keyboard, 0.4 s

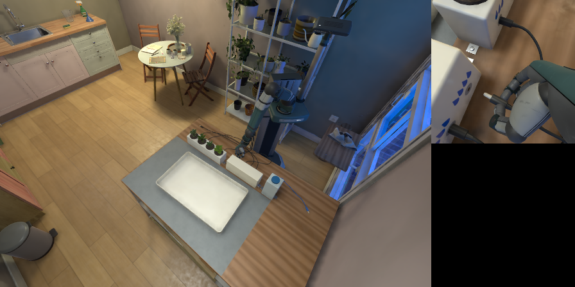R 225 1304 914, 11 72 -68, -59 60 54, 3, tips 18 33 107, 19 57 108, 6 45 63. Base. Camera 2159, 1 77 63, 100 -2 0

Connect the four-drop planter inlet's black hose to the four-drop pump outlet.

> a5 f2 s5 q3 j2 x2
